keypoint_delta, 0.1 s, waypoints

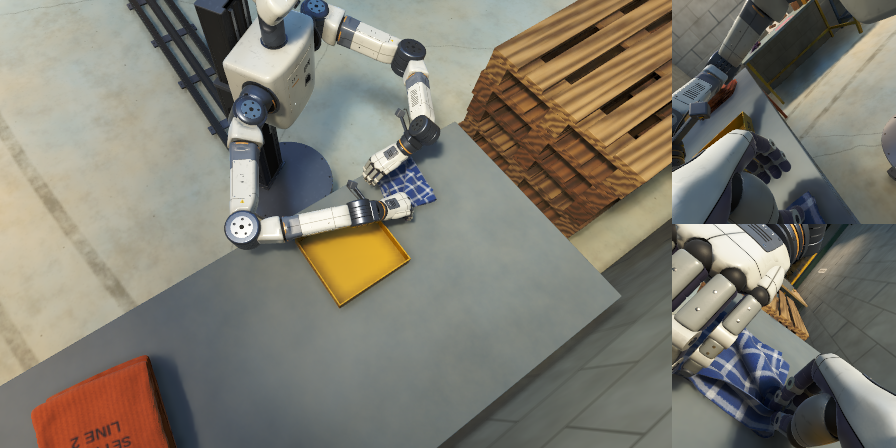R 227 1178 572, 31 94 14, 85 -34 41, 0, tips 15 40 124, 23 52 126, 4 44 124, -12 47 122, -28 49 109. L 150 1163 696, -15 99 -7, 89 17 42, 40, tips 15 -19 124, 21 -75 125, 4 -75 126, -13 -75 121, -27 -77 109. Base. Camera 2006, 2 91 40, 100 -2 0

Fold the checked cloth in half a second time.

R502499501496501499497501499t502517493i497488495m500499499r500501500l500500500 L498491499502500501502501501t499500500i500500500m500500499r500500500l500501499 B500500500
